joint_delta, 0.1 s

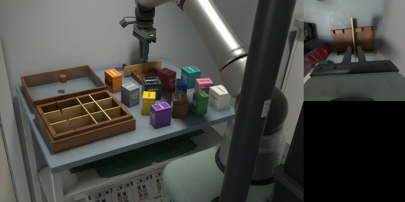R joints 3 56 -4 56 4 68 -97, 722 -60 81, 0 0 -100, 100 0 0, 18. Torso joints 476. Base. Camera -416 553 620, 75 -44 -50, -48 -88 4

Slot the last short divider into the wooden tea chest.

R500503500506500490502500 B500500500
